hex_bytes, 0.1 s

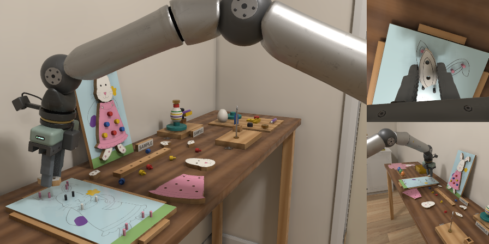R -283 273 656, -20 98 3, 16 0 99, 25. Camera 1129, 0 23 97, 100 1 0

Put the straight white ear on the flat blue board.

8187F18358138057C0FFA
